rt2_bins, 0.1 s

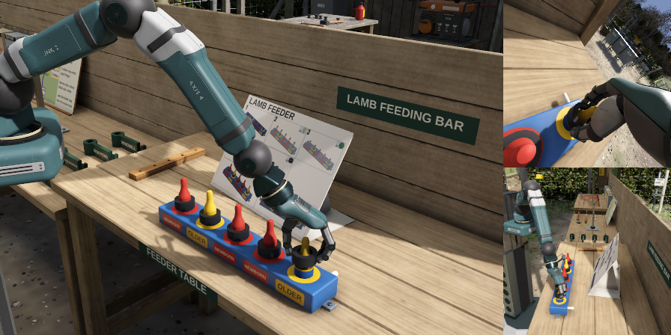R 597 -366 102, 0 0 -100, 81 -58 0, 47, tips 15 14 124, 24 75 125, 7 76 125. Base. Camera 161 -1153 698, 34 85 -41, 93 -36 1

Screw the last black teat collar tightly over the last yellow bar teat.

0 128 128 126 128 128 128 170 128 128 128 128 128 128 128 128 128 128 128 128
